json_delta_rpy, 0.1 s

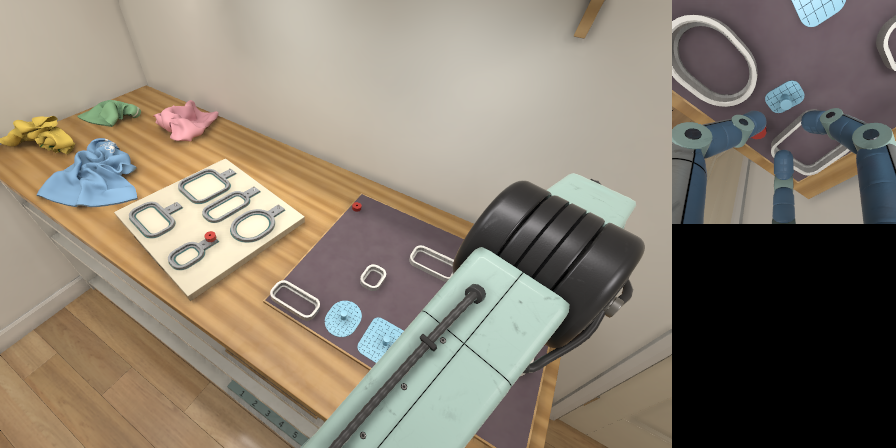R 642 -172 933, 11 1 -99, 93 34 10, 35, tips 0 -26 147, 22 13 146, -22 13 146. Base. Camera 81 -34 1551, 60 34 -72, 53 -84 4

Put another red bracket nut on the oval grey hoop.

{"arm": {"position": {"x": 5.0, "y": -16.7, "z": -11.0}, "rotation": {"roll": -0.2, "pitch": -0.2, "yaw": 2.1}}}
